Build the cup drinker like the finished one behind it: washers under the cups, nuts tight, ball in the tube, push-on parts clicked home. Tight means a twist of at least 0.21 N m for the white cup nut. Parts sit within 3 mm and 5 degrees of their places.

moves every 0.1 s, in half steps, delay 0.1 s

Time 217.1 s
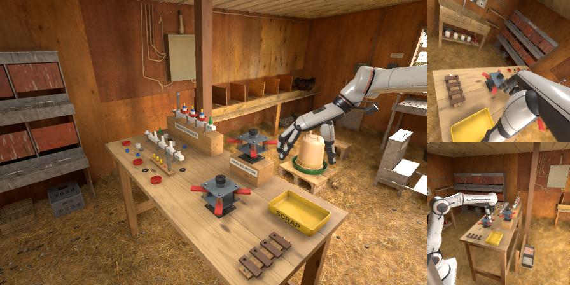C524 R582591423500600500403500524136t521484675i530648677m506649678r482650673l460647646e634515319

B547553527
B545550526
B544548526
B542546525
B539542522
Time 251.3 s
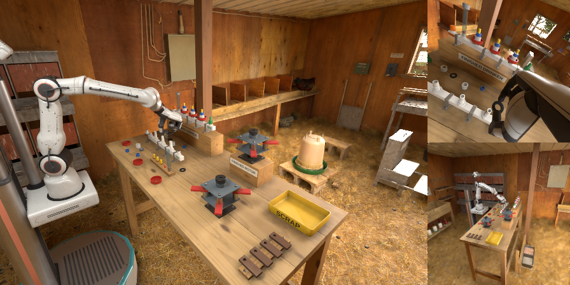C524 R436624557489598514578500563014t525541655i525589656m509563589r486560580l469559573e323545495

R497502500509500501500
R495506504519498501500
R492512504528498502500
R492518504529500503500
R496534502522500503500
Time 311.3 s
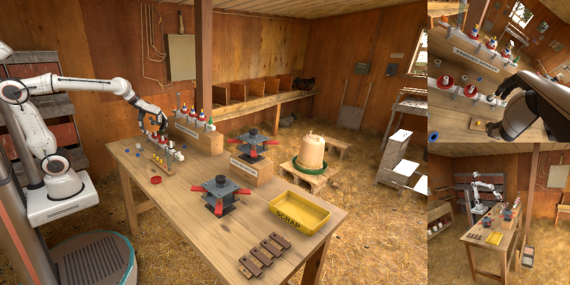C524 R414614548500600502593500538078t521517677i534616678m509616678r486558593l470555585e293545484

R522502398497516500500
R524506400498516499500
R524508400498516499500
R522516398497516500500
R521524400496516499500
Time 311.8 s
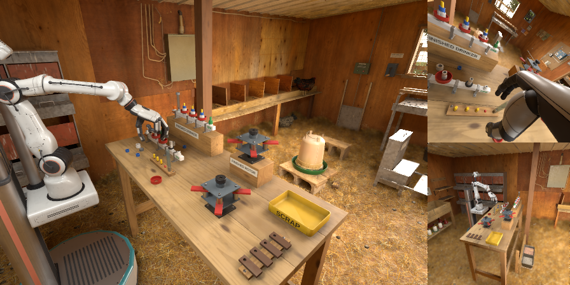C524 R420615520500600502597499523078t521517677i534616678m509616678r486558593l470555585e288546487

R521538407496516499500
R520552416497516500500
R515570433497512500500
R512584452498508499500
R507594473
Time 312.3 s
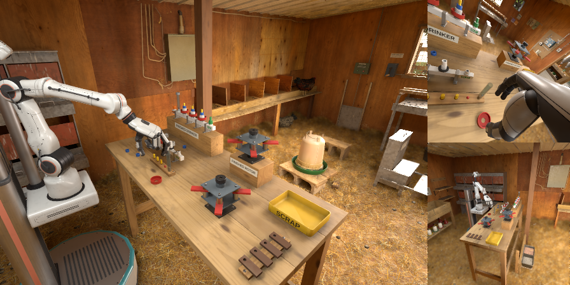C524 R425627497500600501600500510078t521517677i534616678m509616678r486558593l470555585e291545492

R503598485496502499500
R500586493
R498562499498502499500
R500542500
R500526500
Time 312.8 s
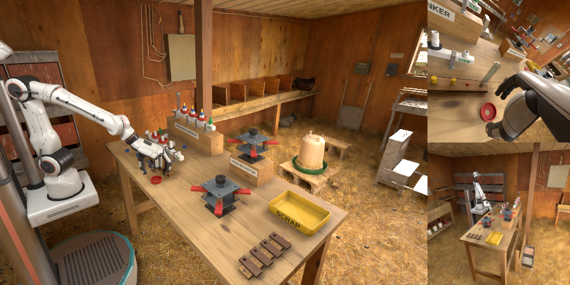C524 R426648493499600500600501508078t521517677i534616678m509616678r486558593l470555585e299544492

R499514502
hold
hold
hold
hold
hold
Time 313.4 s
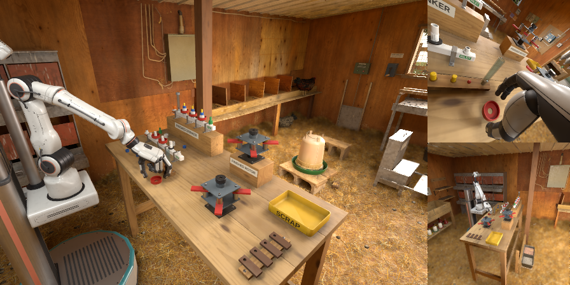C524 R426653493500600500600500507078t521517677i534616678m509616678r486558593l470555585e301544492

hold
hold
R499500502
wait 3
R500512503t500505500i500495500m500495500
R501526506t500506500i500498500m500498500l500500499
R499528504t500503500i500498500l501500500
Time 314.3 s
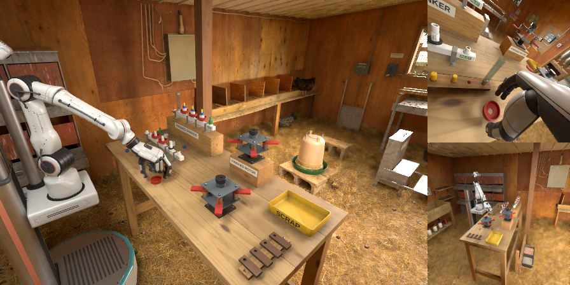C524 R426654493500600500600500507076t521518677i534615678m509615678r486558593l470555585e301544491

R499520502t500502500i500499500m500499500l501500500
Rt500507499i499495499m500495499r500500498l500501498
Rt500501500i500499500m500499500r500499500l499500500
Rt500498500m500499500l500500501
R498500499t500502501i500496501m500496501
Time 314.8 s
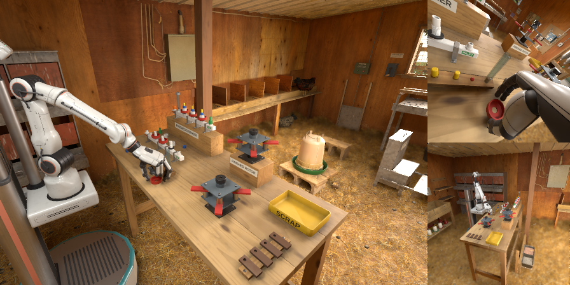C524 R426658494500600500600500507065t521524676i534611678m509611678r486557593l469556584e304544491

Rt500504500i500495500r500500501
Ri500495500m500495500
Rt500504500i500494500m500494500
Rt500504500m500494500
Ri500495500m500495500
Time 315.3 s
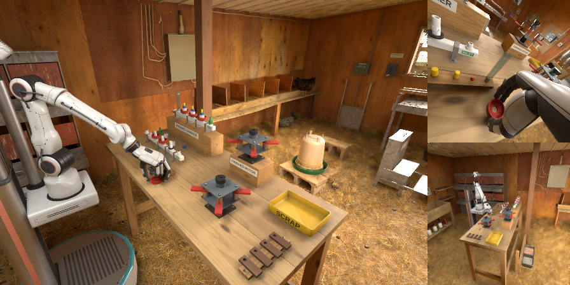C524 R426659494500600500600500507055t521528677i534605678m509604678r486557594l470556585e304544491

Rt500502499i500499499m500498499
Rt500508498i500497499m500497498r500501497l500500498
Rt501514498i499495499m500494498r500500496l501500496
Rt501515498i499493499m500493498r500500496
Rr500500496l501501496
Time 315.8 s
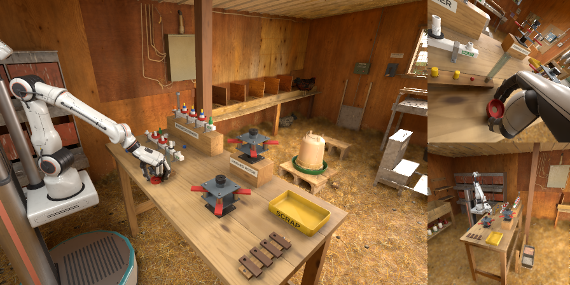C524 R426659494500600500600500507051t522530676i534602678m509602678r486557591l470556582e304544491

Rt501514498i499492499m499492498r500500496l501501496
Rr499500496
Rr499501496l500501497
Rr500501496l500501497
R500490500
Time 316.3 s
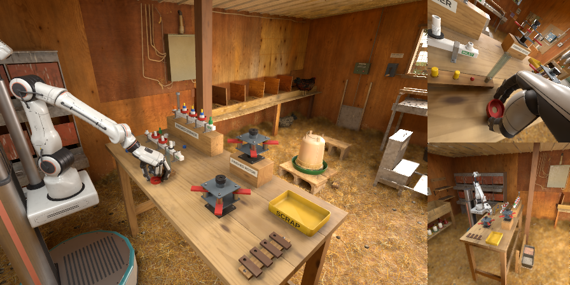C524 R426659494500600500600500507050t522529677i533601678m508601678r486557584l470557577e304544491

R500472500t501515497r500501497l500501497
R500450500
R500428500
R500410503500498500500r499502499l500501499
R500398507
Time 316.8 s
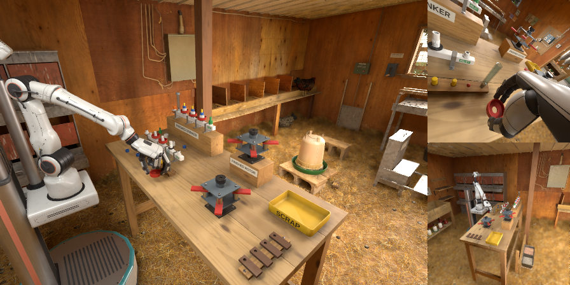C524 R426646494500600500600500507050t522530676i534601678m508601678r486558581l469559573e298544492

R502396518500496500500
R504398532502492501500t500515497r500502499
R506410551500486503500
R508424572499480502500
R513444590500476500500
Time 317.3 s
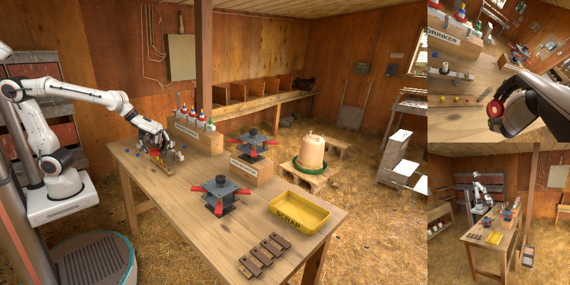C524 R427620503500600500599500515050t521530676i533601678m508602678r486561580l469559572e292545491

R513462597502474501500
R513474607502470501500
R513484607503470500500
R514490610504470501500
R514494610504472501500
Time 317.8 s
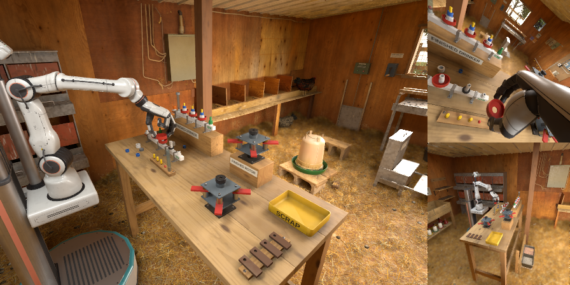C524 R431611530500600499592500540050t521530676i533601678m508602678r486561580l469559572e300544490

R513498604503472500500
R512502601503472500500
R509504585503478500500
R505506559503484500500
R503508534506490499500
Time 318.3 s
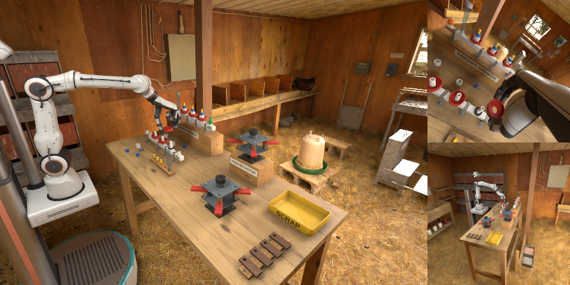C524 R434611556500600498580501561050t521530676i533601678m508602678r486561580l469559572e314544494

R502510514
R500508503503498500500
hold
R498500499
hold
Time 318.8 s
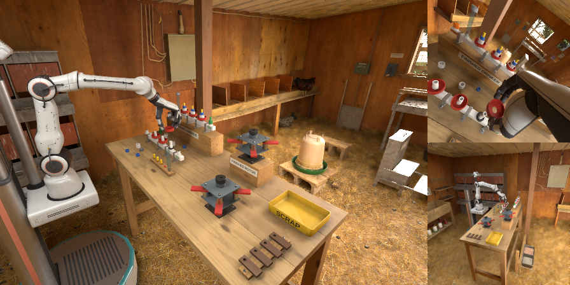C524 R435613559500600500577500563050t521530676i533601678m508602678r486561580l469559572e317545495

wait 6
R500498497
hold
hold
hold
R497506498503500495500
R495516497508500489500
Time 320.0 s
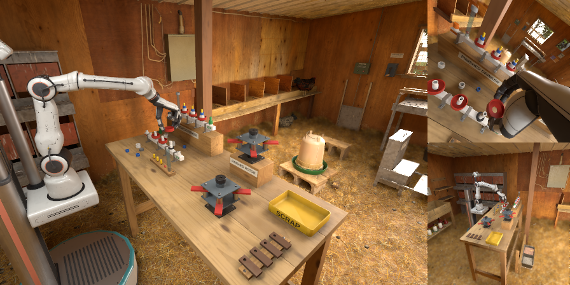C524 R435613559501600500577499563050t521530676i533601678m508602678r486561580l469559572e317545495

R493536495511502488500
R493554495511502488500
R497558498
R498550499502500497500
R500536500
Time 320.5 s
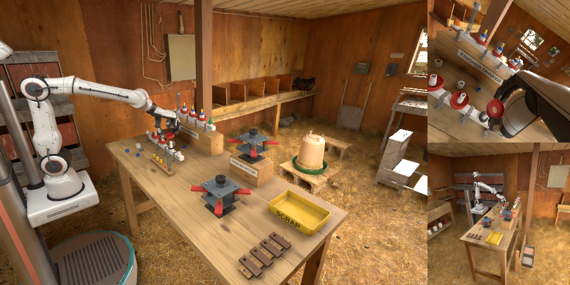C524 R434625559509599508577488562050t521530676i533601678m508602678r486561580l469559572e312544493

R498524499
R498516499
R500510500
R500506503
R502504504
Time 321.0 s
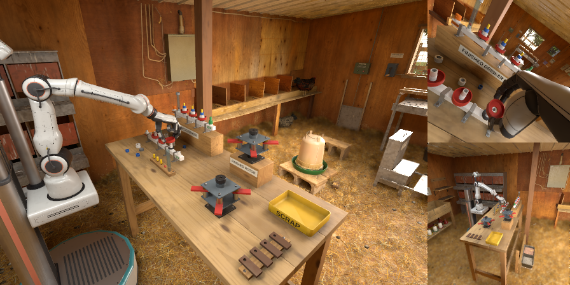C524 R434631559510599508577488562050t521530676i533601678m508602678r486561580l469559572e313544493

R504502505495498507500
R505502503492500511500
R504502501489500512500
R503504500490500510500
hold
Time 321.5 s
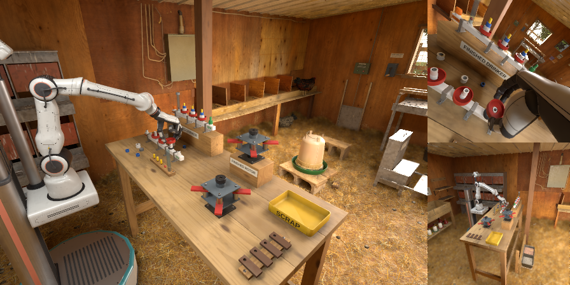C524 R435632560503600502577496563050t521530676i533601678m508602678r486561580l469559572e318545495

R498500499499500502500
hold
R498498499
R498500499
R498514499
R498530499m501493499
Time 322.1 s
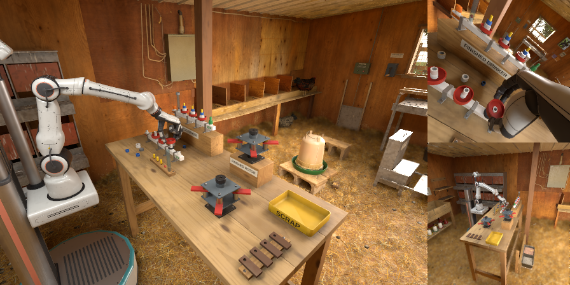C524 R435633560500600500577500563050t521530676i533601678m508602678r486561580l469559572e320545496

R498534499
R498528499
R500520497
R500512497
R498506499
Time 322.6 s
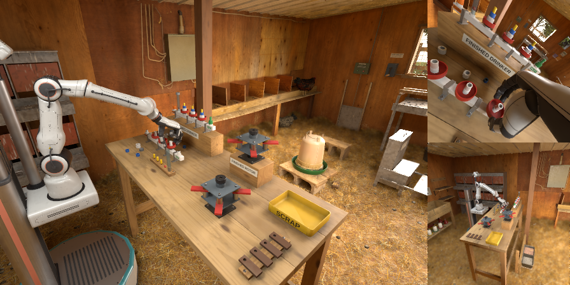C524 R435640560500600500577500563050t521530676i534601678m509602679r486561580l469559572e322545497

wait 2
Rt501511498i499494498m500494498
Rt500504500i500498500m500498500
Rt500499500i500501500m500501500
Rt500499500i500501500m500501500
Rt500498500i500502500m500502500
Rt500498500i500502500m500502500
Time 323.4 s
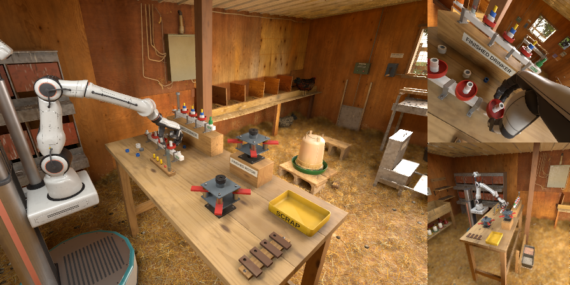C524 R435641560500600500577500563054t521528676i534603678m509603679r486561580l469559572e322545497

Rt500495500i500507500m500507500r500499502l500499502
Rr500500505l500500504
Rr500498505l500499505
Rr500495506l501497508
Rm499500499r500497506
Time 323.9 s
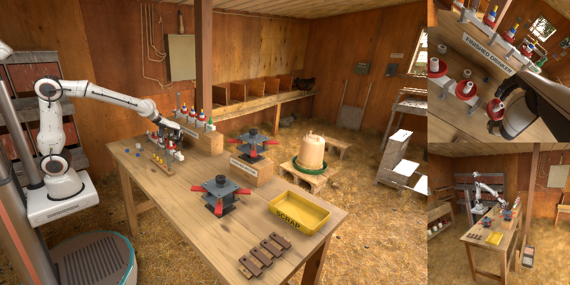C524 R435641560500600500577500563066t521523676i534610678m510611679r486560584l468559576e322545497

Rr500498505l501498504
Rl501500502
Rr500500503l501500502
hold
R498494499r500501502
R498478499
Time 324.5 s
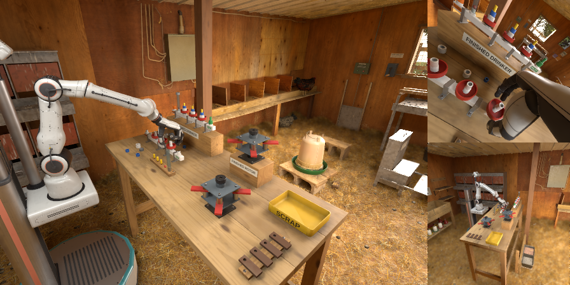C524 R435641560500600500577500563066t521523676i534610678m509611678r486556592l470556584e322545497

R498460499
R500448500r500500501
R498450499
R498468499
hold
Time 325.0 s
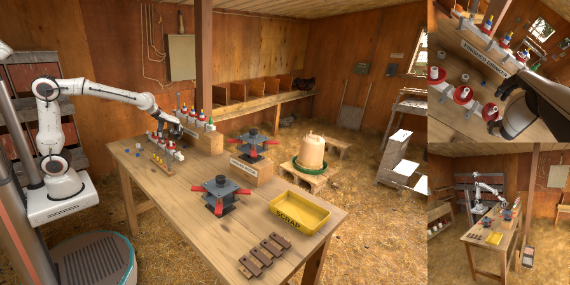C524 R435631560500600500577499563066t521523676i534610678m509611678r486557594l470556584e319545496

R501500498
hold
hold
R498498499t501496501i499506501m500493498
Rt500484502i495518502m499471482
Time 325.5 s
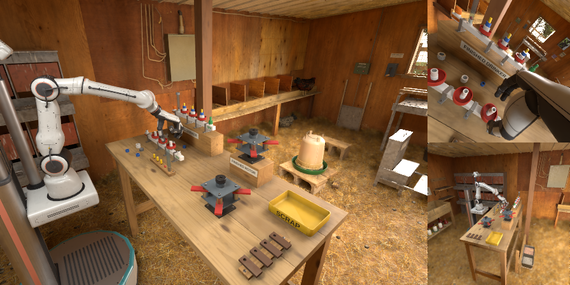C524 R435630560500600500577500563067t521522676i534610678m509610678r486557594l470556584e319545496

Rt500472501i493526501m499455454
Rt500469498i492529497m500465442
Rt500479497i492519496m501483457
Rm501497477
Rm501500489
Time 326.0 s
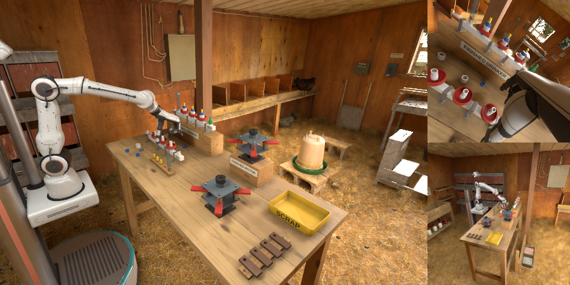C524 R435630560500600500577500563096t521487676i524646677m508562616r486557594l470556584e319545496

Rt501499500
R497498500t500507501i500498501m500500498
R489492505500496500500t500513502i500492502
R479486509500492500500t500514501i500488502
R467484516500490500500i500490500
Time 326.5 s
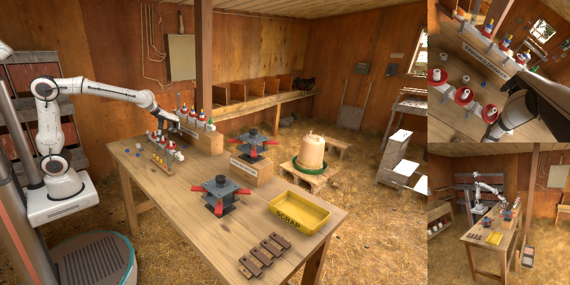C524 R434629561500600500576500565086t521493677i521639679m509562605r486557594l470556584e319545496

R457486523500486500500i500496498
R449488528501482498500i500498498
R446488528503480500500t500502498i500495499
R443488529502480501500t500509500i500489500
R443492529502480501500t500512500i500489500
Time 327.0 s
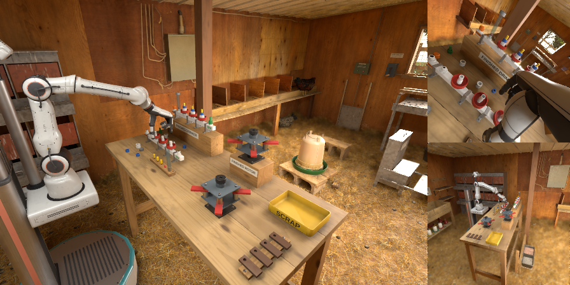C524 R421626568502600501565498576072t521502677i521628678m509562605r486557594l470556584e312544493

R444494531502480501500t500512500i500489500
R445496530502480501500t500510500i500489494
R442498530502480501500t500509498i500488488
R442500530502480501500t500509492i502488480
R445504530502480501500t501510484i502491485
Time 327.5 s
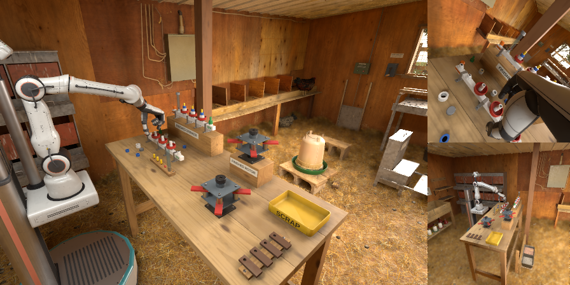C524 R405625577502600501549498587043t522520675i522606668m509562605r486557594l470556584e307544490

R445506530502480501500t500506488i501497492
R443512529502480501500t500504490i500499498
R445514530502482501500t500504494i500499499
R448516529503482502500t500504498i500496499m500500499r500501499l500500499
R447522527503482502500t501501498i500499500m500499500r499500500l500499500
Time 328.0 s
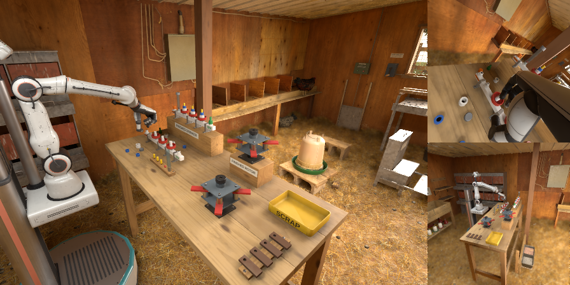C524 R392628585502600502534497594029t522530658i523600656m509562605r486557594l470556584e304544488

R451528524502482501500t501500500i500499500m500499500
R454534524502484501500t501505498i501496499m500500497r500500498l501500498
R458542522502484501500t500500499i500501500m500501500r500501500l501500500
R465546519502486501500t500501498r500500501
R469552517502490501500t500499498i499503501m500500502
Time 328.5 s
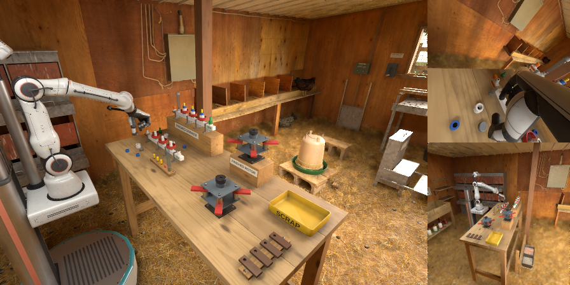C524 R378636592502600503518497598023t523534656i524596655m509562603r486557592l470555583e305544488

R476554513502492501500
R483552507502494501500
R490546503
R493538500502498501500
R497526500
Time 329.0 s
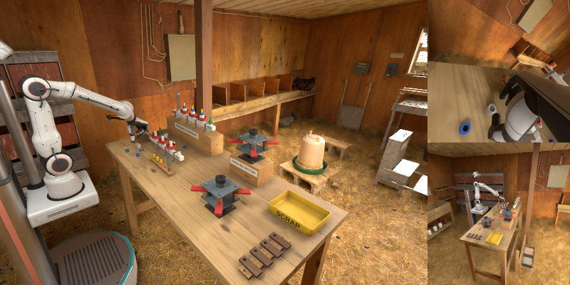C524 R372652596501600504511496599026t523533654i523599656m509562605r486557594l470555584e309544492

R498518499
R500512497
R501508498
R501506498
hold
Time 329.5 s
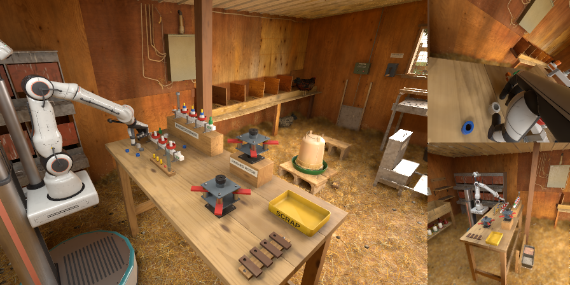C524 R372656596500600504510496599026t523533654i523599656m509562605r486557594l470555584e311544494

hold
hold
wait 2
R501512506t501505500i501495500
R503524510t501505499i501497499m500500499r500501499
R503528507t501503500i500498500m500500501r500501500
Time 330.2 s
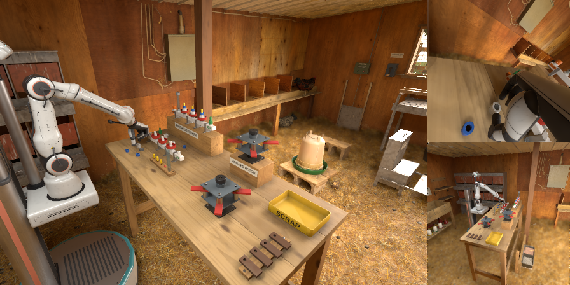C524 R372658597500600504510496599022t524536654i524597656m509562605r486557594l470555584e311544495

R500520500t500501500i500498500m501500500
Rt500504499i500494499m500500497r500500497l500501498
R500502497t500499500i500499500m500501500r500499500l500501500
Rt500504499i500496499m500500499r500500499l500500499
Rt500500501i500498501m500500502r500500502l500500501
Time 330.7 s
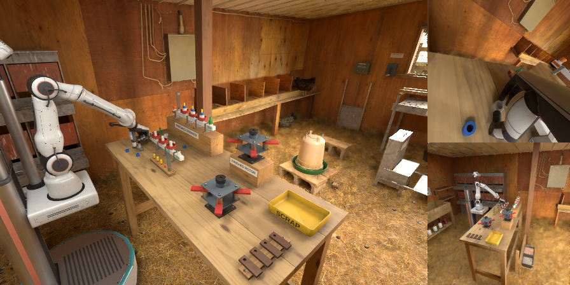C524 R372662597500600504510496599017t524539654i524593656m509562604r486557593l470556584e314544498

Rt500504501i500496501
Rt500503501i500496501r500500501
Rt500504500i500495500
Rt500499500i500499500
Rt501503498i501496497m500500499r500500498l501500499
Rt501507497i502492496m500500495r500500496l501501496
